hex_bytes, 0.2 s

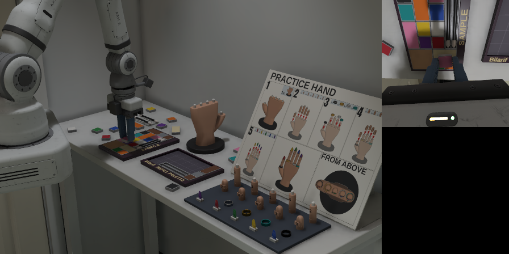R -215 680 1742, -1 100 1, 70 1 -72, 27. Base. Camera 737, -1 35 93, 100 4 0

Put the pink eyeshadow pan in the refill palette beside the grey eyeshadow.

827A9A7FA7F37EB849C5B800800800
